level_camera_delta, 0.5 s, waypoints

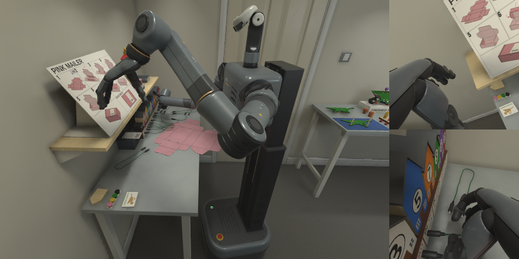R -302 679 1479, -48 88 0, 27 15 95, 11, tips 17 27 108, 26 66 109, 6 44 75, -13 40 67. L -216 220 550, 0 100 0, 99 0 15, 96, tips 17 13 122, 29 -106 123, 6 -107 125, -18 -107 121. Base. Camera 743, 0 51 86, 100 0 0

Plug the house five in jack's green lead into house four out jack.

R663526430510494498501t500500500i500500500m500500499r500501500 L500500500 B500500500
